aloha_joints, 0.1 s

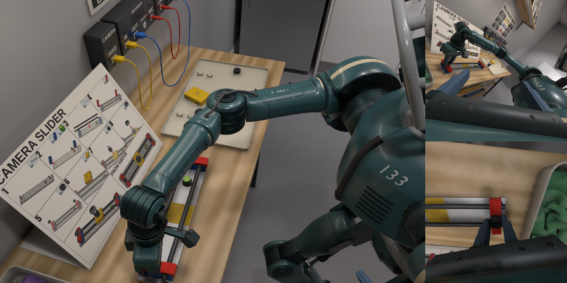R joints 88 0 -87 55 -94 92 -117, 549 27 65, 1 -1 -100, 13 99 -1, 24. L joints 8 51 35 126 -45 81 -6, 308 243 307, 19 -97 -13, -88 -22 42, 110. Torso joints 299. Base. Camera 482 395 792, -11 -69 -71, -99 15 0
[0.144, 0.885, 0.611, 2.197, -0.783, 1.417, -0.108, 1.00, 1.538, -0.008, -1.513, 0.960, -1.648, 1.599, -2.046, 0.22, 0.299, 0.000, 0.000, 0.000]

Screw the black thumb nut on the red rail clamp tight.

[0.144, 0.885, 0.611, 2.197, -0.782, 1.416, -0.107, 1.00, 1.535, -0.008, -1.509, 0.966, -1.658, 1.601, -1.550, 0.00, 0.299, 0.000, 0.000, 0.000]
